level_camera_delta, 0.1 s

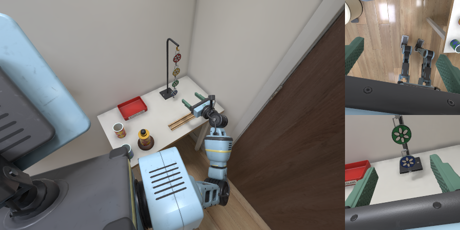R 113 633 569, -56 16 81, 82 0 57, 80. L -609 317 299, 0 100 0, 94 0 33, 110. Base. Camera 808, 2 81 58, 100 -2 0

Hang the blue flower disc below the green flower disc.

R504470495494500496500 L500500500 B500500500
